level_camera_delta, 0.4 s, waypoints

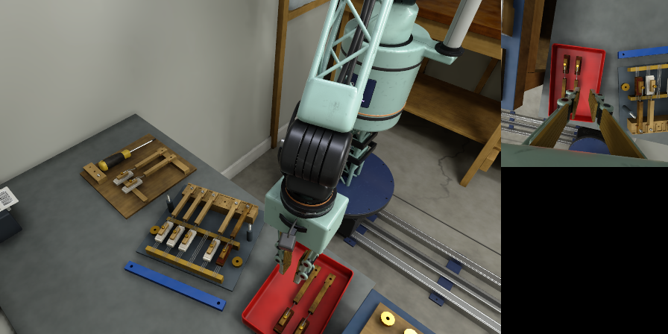R 98 680 361, 0 100 -1, -81 0 59, 25. Base. Camera 785, 1 72 70, 100 -1 0

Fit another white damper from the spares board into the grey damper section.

R384494605501503500500 B500500500
